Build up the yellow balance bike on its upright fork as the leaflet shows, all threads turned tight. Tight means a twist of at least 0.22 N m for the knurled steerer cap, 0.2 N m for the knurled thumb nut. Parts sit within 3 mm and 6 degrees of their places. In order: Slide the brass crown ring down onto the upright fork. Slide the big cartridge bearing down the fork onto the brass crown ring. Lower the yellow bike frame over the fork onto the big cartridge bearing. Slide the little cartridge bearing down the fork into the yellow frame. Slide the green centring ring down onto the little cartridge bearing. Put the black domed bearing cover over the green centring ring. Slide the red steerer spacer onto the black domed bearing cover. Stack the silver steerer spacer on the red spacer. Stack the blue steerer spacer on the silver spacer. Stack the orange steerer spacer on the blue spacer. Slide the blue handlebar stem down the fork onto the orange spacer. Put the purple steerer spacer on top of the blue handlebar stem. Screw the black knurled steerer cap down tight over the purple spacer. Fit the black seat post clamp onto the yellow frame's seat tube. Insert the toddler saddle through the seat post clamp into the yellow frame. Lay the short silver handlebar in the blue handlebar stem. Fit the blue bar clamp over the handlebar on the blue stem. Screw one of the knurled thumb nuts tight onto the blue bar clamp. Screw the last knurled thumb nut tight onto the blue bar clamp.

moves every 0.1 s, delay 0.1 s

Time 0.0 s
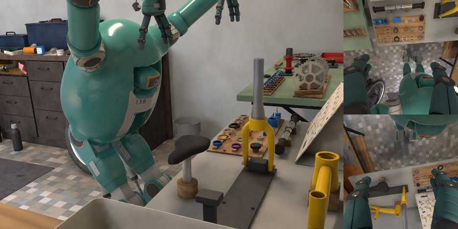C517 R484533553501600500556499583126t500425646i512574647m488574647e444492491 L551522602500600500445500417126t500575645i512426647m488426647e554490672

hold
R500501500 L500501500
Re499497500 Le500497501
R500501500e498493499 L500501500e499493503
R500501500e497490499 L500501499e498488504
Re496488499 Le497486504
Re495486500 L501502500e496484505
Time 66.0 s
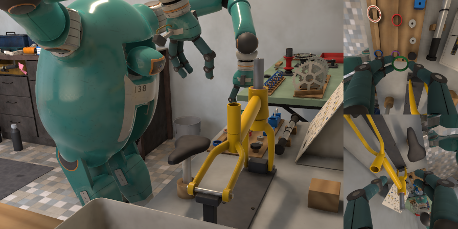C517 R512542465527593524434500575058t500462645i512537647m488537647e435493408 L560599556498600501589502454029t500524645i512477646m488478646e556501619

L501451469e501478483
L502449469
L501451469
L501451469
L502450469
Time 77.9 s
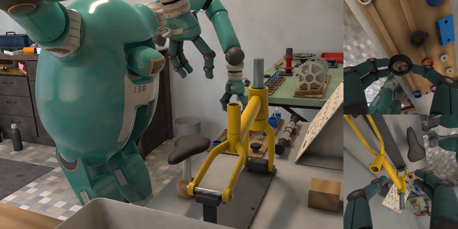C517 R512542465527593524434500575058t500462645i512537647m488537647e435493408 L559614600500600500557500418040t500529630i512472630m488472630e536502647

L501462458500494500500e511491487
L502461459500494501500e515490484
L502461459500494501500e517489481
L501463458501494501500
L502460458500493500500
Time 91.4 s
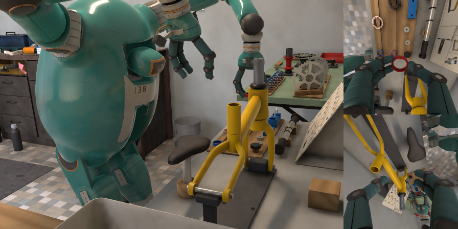C517 R512542465527593524434500575058t500462645i512537647m488537647e435493407 L564581556498600500589502454028t500522645i512477646m488478646e552493624

L498455470
L498454469
L499453469e501479478
L499454469e500478475
L498454468
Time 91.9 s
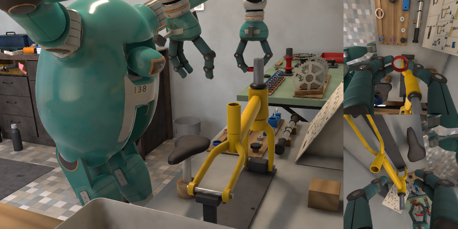C517 R512542465527593524434500575058t500462645i512537647m488537647e435493408 L563555540498600501589502454028t500523645i512477646m488478646e553484613

L498458466
L498466459
L498475452
L498488449
L497498452
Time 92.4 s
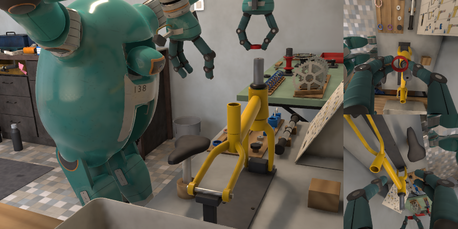C517 R512542465527593524434500575058t500462645i512537647m488537647e435492408 L561536517498600501589502454028t500523645i512477646m488478646e553475593

L498506465m500511497e500501466
L499510481m500510497e500502482
L500508493e500501493
L500503499e501502499
Le500500501
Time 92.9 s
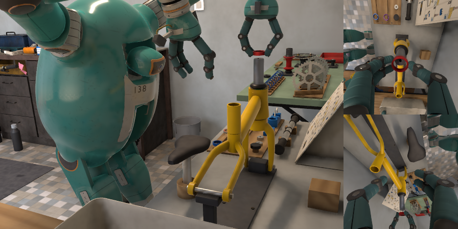C517 R512542465527593524434500575058t500462645i512537647m488537647e435493408 L559539504498600501589502455028t500523645i512477646m488478646e553476577

hold
L500501500t500485495i500511497m500512497
L500505500t500480492i500515495m500516495
L501508500i500516495
L501510500t500479492i500517495m500517494
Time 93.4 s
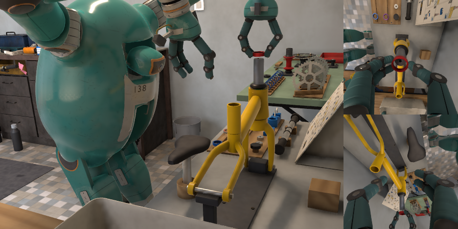C517 R512542465527593524434500575058t500462645i512537647m488537647e435492408 L559541504498600501589502454027t500522645i512477646m488479646e553476577

L500513500
L500520500
L500527500
L500530500
L500530500
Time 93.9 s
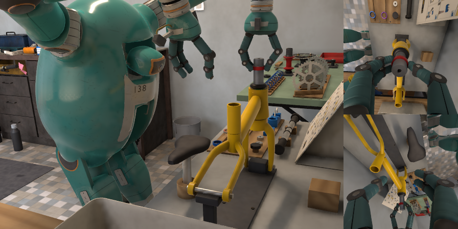C517 R512542465527593524434500575058t500462645i512537647m488537647e435492408 L559550504498600501589502454027t500522645i512478646m488479646e555480577

L500524500
L499517500
L500513500
L500515500t500476490i500519493m500519493
L501516500t500473487i500521492m500521492
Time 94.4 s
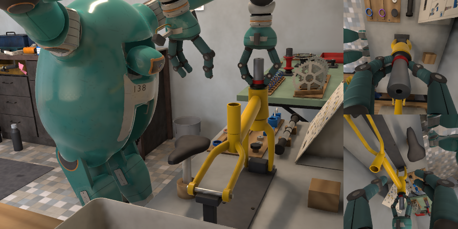C517 R512542465527593524434501575058t500462645i512537647m488537647e435492408 L559560504498600501589502454027t500523645i512478646m488479645e557484576

L501514500t500470485i500523492m500523492
L501508500
L501502500
L501501500
L500501500
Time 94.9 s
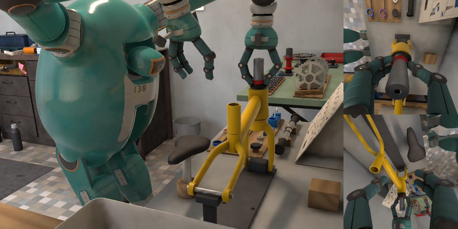C517 R512542465527593524434500575058t500462645i512537647m488537647e435493408 L559560504497600502589503454027t500521644i512477646m488478646e557485576

hold
L500501500
L500500500500500500500
hold
hold
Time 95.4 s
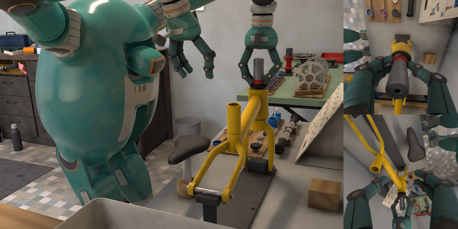C517 R512542465527593524434500575058t500462645i512537647m488537647e435492408 L559559504497600501589503454026t500521644i512477646m488479646e557485576

hold
Lt500475489i500521493m500521493
Lt500489497i500509498m500509498
Lt500501500i500499500m500499500
Lt500502500i500498500m500498500
Lt500502500i500497500m500497500
Lt500503500i500496500m500496500
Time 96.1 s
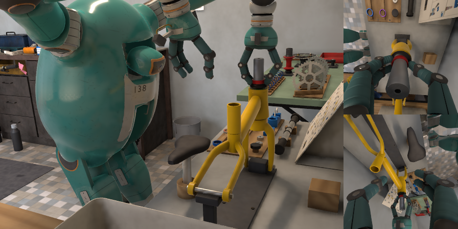C517 R512542465527593524434500575058t500462645i512537647m488537647e435492408 L559560504497600501589503454031t500524645i512475646m488477646e557485576

Lt500505500i500495500m500494500
Lt500505500
Li500498500
hold
hold
L503495506
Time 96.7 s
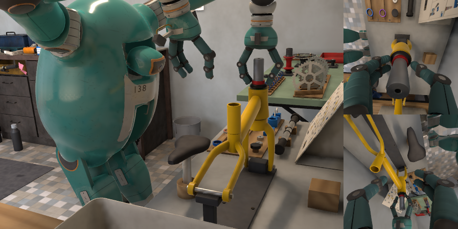C517 R512542465527593524434500575058t500462645i512537647m488537647e435492408 L559559504498600501589503454042t500530645i512471646m488471646e557485576

L506488513500501499500i500501500m500501500
L510490527500504499500t500497500i500502500m500502500
L514498541500508500500t500499500i500501500m500501500
L512509548500516501500t500496500i500503500m500503500
L506517547500525500500t500501500i500500501m500500501
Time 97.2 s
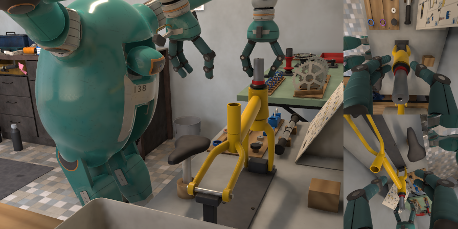C517 R512542465527593524434500575058t500462645i512537647m488537647e435492408 L564556515499600501586502449040t500529645i512472646m488472646e557484588

L502522546500530500500i500499500
L501522546500531500500t500502501i500499500m500499500e494510540
L501522546500531500500e491508539
L501522546500531500500
L501522546500531500500
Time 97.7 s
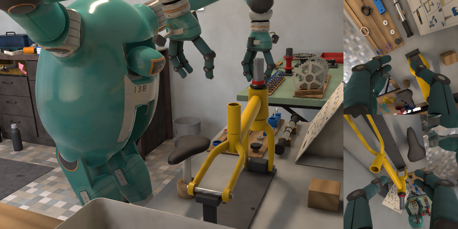C517 R512542465527593524434500575058t500462645i512537647m488537647e435493408 L567567541499600502548502412041t500529646i512472647m488472647e556489611

L502522546500532500500
L502523546500532500500
L501523547500532500500
L501522546500531499500
L501522546500531499500
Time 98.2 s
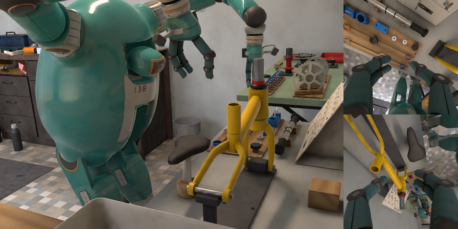C517 R512542465527593524434500575058t500462645i512537647m488537647e435493408 L569579567500600502490502401041t500529646i512472647m488472647e547495632

L502522546500532500500
L502522546500532500500
L502522546500532500500
L502522546500531500500
L502522546500532499500
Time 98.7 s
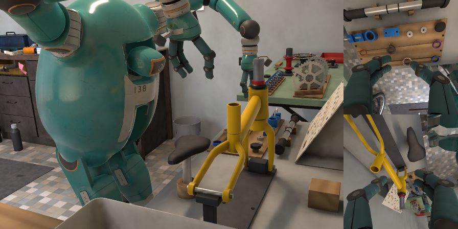C517 R512542465527593524434500575058t500462645i512537647m488537647e435493408 L571592592501600501436502423041t500529646i512472647m488472647e535497647

L501522546500532499500
L502522546500531499500
L502523546500532500500
L502522546500532500500
L502523546500532499500
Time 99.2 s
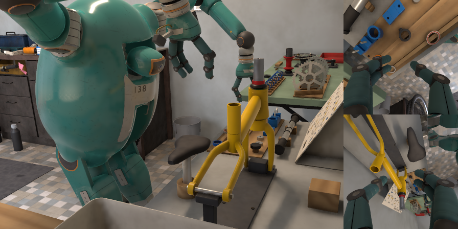C517 R512542465527593524434500575058t500462645i512537647m488537647e435493408 L572604618502600501404502472041t500529646i512472647m488472647e527498654

L502524542500529499500
L501526536500524500500
L501526523500516500500
L501524510500508499500e515509492
L500516502
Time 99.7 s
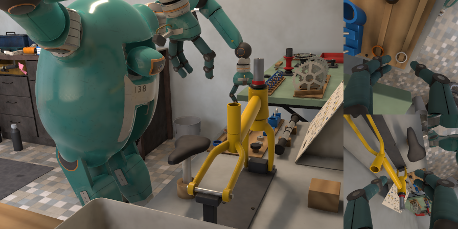C517 R512542465527593524434500575058t500462645i512537647m488537647e435493408 L574617638502600499402502519041t500529646i512472647m488472647e528501653

hold
hold
hold
L499509501
L499518501
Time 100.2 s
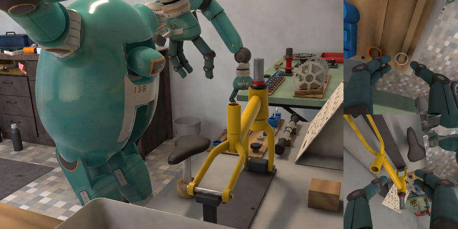C517 R512542465527593524434500575058t500462645i512537647m488537647e435493408 L574621639502600499402502521041t500529646i512472647m488472647e531502652

L499520500
L500516500e508511497
L500509500
hold
L500500500
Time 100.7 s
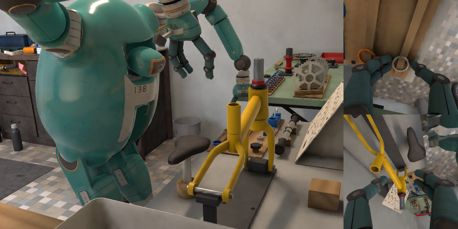C517 R512542465527593524434500575058t500462645i512537647m488537647e435493408 L574630639502600499402502521041t500529646i512472647m488472647e536507649

Lt500495500i500504500m500504500
Lt500494500i500505500m500505500
Lt500494500i500505500
Lt500500499i500505500m500505500
Lt500497499i500501500m500501500
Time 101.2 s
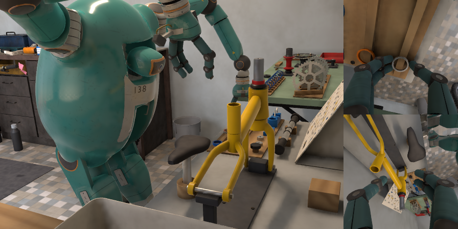C517 R512542465527593524434500575058t500462645i512537647m488537647e435493408 L573630639502600499402502521034t500526646i512476647m488476647e536507649

Lt500491497i500504499m500504499
Lt500485496i500507498m500507498
Lt500483495i500509497m500509497
Lt500483495i500509497m500509497
hold
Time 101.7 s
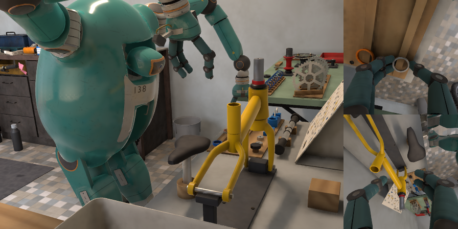C517 R512542465527593524434500575058t500462645i512537647m488537647e435493408 L573630639502600499402502521029t500525646i512479646m488479646e536507649

hold
L502488499
L502475497
L499466488500501500500t500492498i500506499m500506499
L498462476t500511504i500494503m500494503
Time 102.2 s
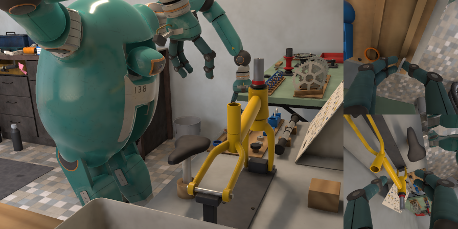C517 R512542465527593524434500575058t500462645i512537647m488537647e435493408 L573623638502600499402502522006t500510641i512487644m488487643e533504651

L498469473500502500500
L499486485
L500497496500500501500t500504501
hold
L500501500500500500500i500499500m500499500
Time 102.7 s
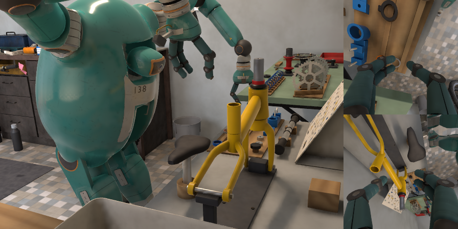C517 R512542465527593524434500575058t500462645i512537647m488537647e435493408 L573612630502600499403502523024t500521645i512481647m488481646e527499654

hold
L500500500
hold
L500500500t500501500i500499500m500499500
Lt500511504i500489503m500489503
Lt500529506i500476504m500471505
Lt500541503i500460503m500462503
Lt500540498i500459499m500463499
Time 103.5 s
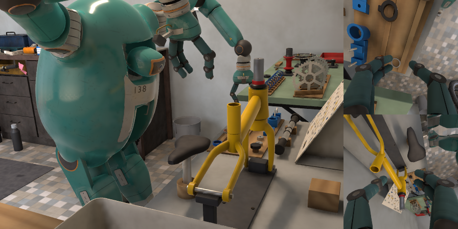C517 R512542465527593524434500575058t500462645i512537647m488537647e435493408 L572613630502600499403502523045t500532649i512470649m488469650e527499654

Lt500528495i500469496m500474496
Lt500515495i500483495m500482495
Lt500507497m500490497
hold
L501500500500498500500t500495499i500504499m500505499
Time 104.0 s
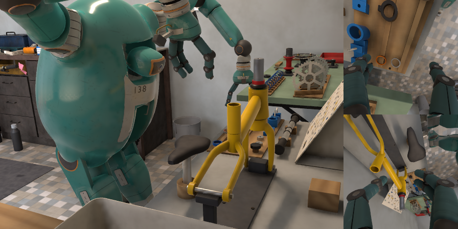C517 R512542465527593524434500575058t500462645i512537647m488537647e435493408 L572613630502600499403502523126t500574646i512428647m488428647e527499654

L502501501501493500500t500488500i500512500m500512500
L503502501503487500500t500488500i500512500m500511500
L504503502505480500500t500490500i500512500m500511500
L506503502506474500500t500493500i500512500m500511500
L507503503506470499500t500495500i500512500m500511500
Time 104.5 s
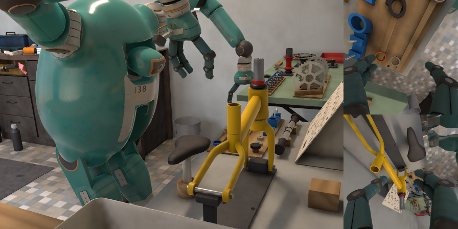C517 R512542465527593524434500575058t500462645i512537647m488537647e435493408 L574613630502600504400502504105t500562646i512440647m488439647e529500653

L507504503506468500500t500495500i500512500m500511500
L508504503507467501500t500494499i500512495m500511497
L508504503507467501500t500493499i500512491m500511493
L508504503506468502500t500492500i500513485m500512488
L508504503506468503500t500491497i500512488m500512486
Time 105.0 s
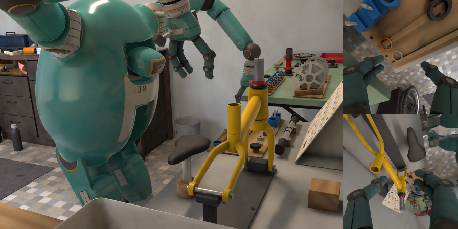C517 R512542465527593524434500575058t500462645i512537647m488537647e435493408 L577615632497599515412505453080t500553646i512457644m488455645e535503648

L509504503506468504500t500490494i500510492m500511490e518507485
L508505504505469504500t500490491i500503497m500504495
L507508504505471504500t500489488i500503500m500503499
L504512505504476503500t500489489m500503500
L499518505502486502500t500491493
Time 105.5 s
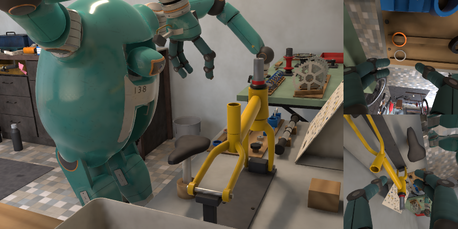C517 R512542465527593524434500575058t500462645i512537647m488537647e435493407 L582618634479596519458509410049t500537637i512472630m488471631e544509641

L496519504501495501500t500500502i500502499m500502499
L497513504t500501503i500504498m500505498
L499506505499500500500t500497501i500506498m500507498
Lt500493497i500505498m500507498
Lt500494496
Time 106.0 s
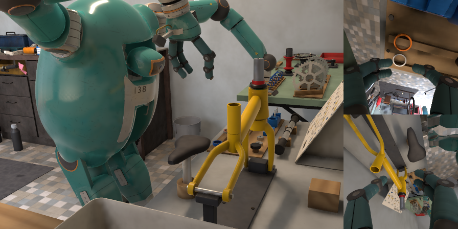C517 R512542464527593524434500575058t500462645i512537647m488537647e435493407 L581625635476595519471512405036t500531633i512478629m488476629e547514638

Lt500500498i500493502m500495502
Li500490503
Li500489503
L500500503i500490502
Li500491501
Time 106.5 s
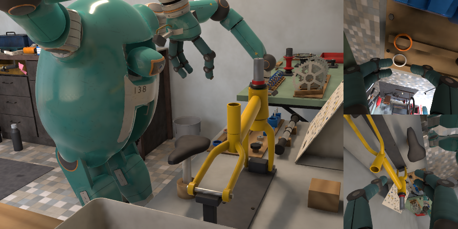C517 R512542464527593524434500575058t500462645i512537647m488537647e435493407 L581625635476595519471511405035t500528630i512476631m488475631e547514638

Li500492500
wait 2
L499502503497502500500t500505500i500488499m500495500
L496506502495504500500i500487499
L496509503495504500500t500504500m500495500
L497511505496503500500i500494499
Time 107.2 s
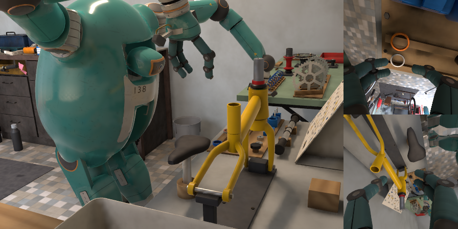C517 R512542464527593524434500575058t500462645i512537647m488537647e435493408 L580626634476596517469509405043t500530630i512469631m488472631e547514638

L498511506
L498510507i500498499
L498509508i500500499
L499507509i500501500
L499505509i500501500
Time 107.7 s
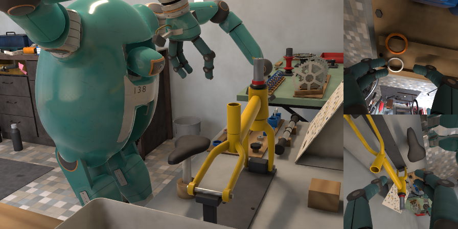C517 R512542464527593524434500575058t500462645i512537647m488537647e435493407 L579631634478596516465507407050t500533630i512464630m488468631e547516638

Li500501500
hold
Li500499500
Lt500498500i500502500m500501500
L500499503t500499500m500502499
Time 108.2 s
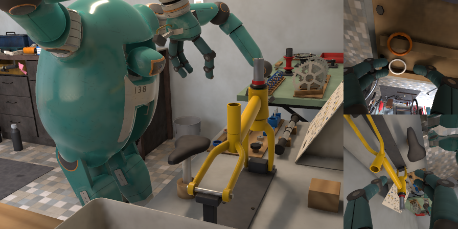C517 R512542465527593524434500575058t500462645i512537647m488537647e435493408 L578632636477596515465506406047t500533630i512468630m488469631e547517638

L500500503t500497500i500503500m500503499
Lt500496499i500505500m500505499
Lt500494498i500506499m500505499
Lt500495498i500505499m500504499
L500500500t500496499i500504499m500504499
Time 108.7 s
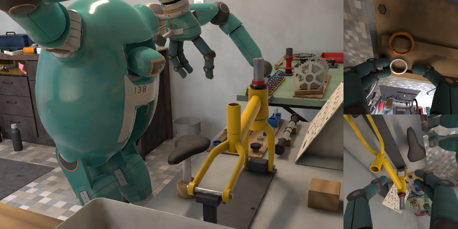C517 R512542465527593524434500575058t500462645i512537647m488537647e435493408 L578632636476596514466506406038t500528629i512473630m488474630e547518638

Lt500497500i500503500
Lt500500502i500502501m500502501
Lt500498502i500504502m500503502
Lt500497501i500504501m500503501
Lt500496500i500504500m500504500
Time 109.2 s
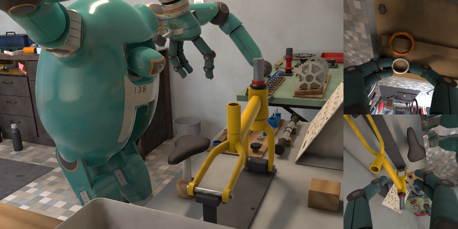C517 R512542465527593524434500575058t500462645i512537647m488537647e435493408 L579632636476596514466505406029t500524630i512478631m488478630e547518638

Lt500499499i500501499m500501499
Lt500498498i500503498m500502498
Lt500496497i500504497m500504498
Lt500495498i500504498
Lt500494498i500505499
Lm500504499
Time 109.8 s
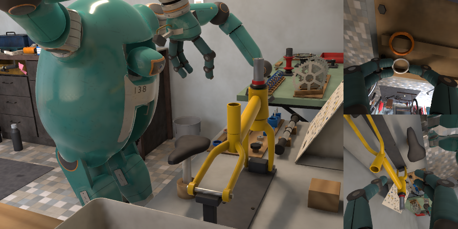C517 R512542465527593524434500575058t500462645i512537647m488537647e435493407 L579632636476596514465505406028t500524629i512478630m488479630e547517638

hold
Li500505498
L499500500
L498499497
L497497495
